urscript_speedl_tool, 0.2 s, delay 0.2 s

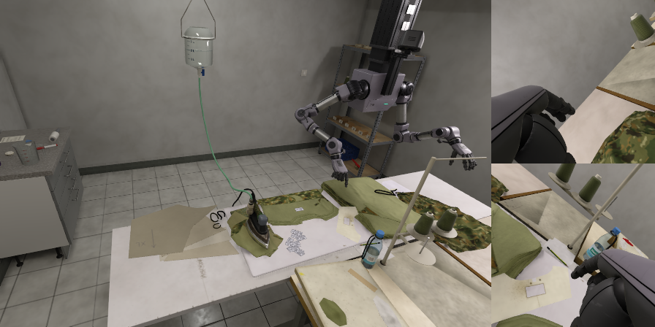R 638 868 1377, 0 100 0, 36 0 -93, 71, tips 15 -12 123, 26 104 125, 5 43 79, -11 40 71, -27 37 64. L 1377 739 1428, 13 96 -27, -11 28 95, 96, tips 15 12 123, 26 -105 124, 5 -106 125, -16 -106 122, -40 -102 103. Base. Camera 1890, 4 50 87, 100 -7 0

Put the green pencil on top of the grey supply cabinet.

speedl(in_tool([0.022, 0.205, 0.019, 0.08, 0.00, 0.34]), a=5) # right
rq_move(99) # right
set_thumb([0.000, 0.035, 0.003]) # right
set_index([-0.003, -0.042, 0.000]) # right
set_middle([0.000, 0.000, 0.000]) # right
set_ring([0.000, 0.002, -0.005]) # right
set_little([0.001, -0.001, -0.005]) # right
speedl(in_tool([-0.001, 0.002, 0.000, 0.00, 0.00, 0.00]), a=5) # left
rq_move(0) # left
set_thumb([0.000, 0.000, 0.000]) # left
set_index([0.000, 0.000, 0.000]) # left
set_middle([0.000, 0.000, 0.000]) # left
set_ring([0.000, 0.000, 0.000]) # left
set_little([0.000, 0.000, 0.000]) # left
set_base([0.000, 0.000, 0.00])
